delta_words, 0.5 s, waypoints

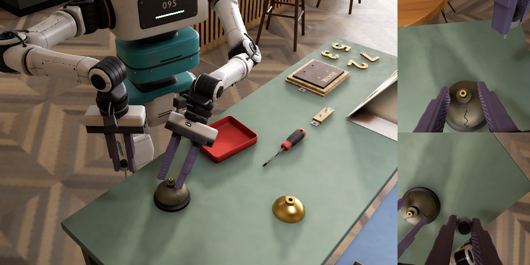R -192 690 731, 1 100 0, -100 1 4, 25. L -82 756 745, -39 75 -54, -81 1 59, 46. Base. Camera 1677, -1 63 78, 100 1 0

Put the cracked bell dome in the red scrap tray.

R down 1 cw 9 close 25 L near 2 tipaway 0 open 1 B500500500
